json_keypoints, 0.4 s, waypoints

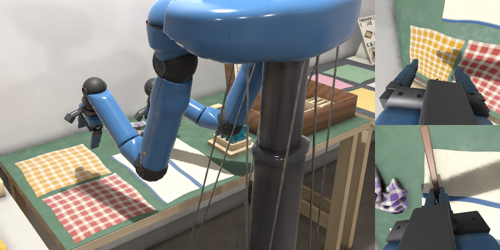R 511 -142 857, 10 -17 -98, -99 -4 -9, 13. L 550 171 964, 41 -10 -90, -88 20 -43, 94. Base. Camera -681 1035 1678, 60 -68 -42, -75 -66 -1
{"right": {"points": [499.0, -121.9, 975.1, 527.2, -141.1, 858.9, 494.5, -142.6, 855.8]}, "left": {"points": [500.1, 182.5, 1072.9, 499.7, 182.2, 940.1, 600.1, 159.0, 988.7]}, "base": [0.0, 0.0, 0.000]}

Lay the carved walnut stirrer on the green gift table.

{"right": {"points": [481.8, -80.6, 962.1, 500.1, -101.4, 844.4, 471.6, -95.7, 842.6]}, "left": {"points": [500.2, 182.4, 1072.9, 499.7, 182.1, 940.0, 600.2, 158.9, 988.7]}, "base": [-0.2, 0.1, 0.000]}
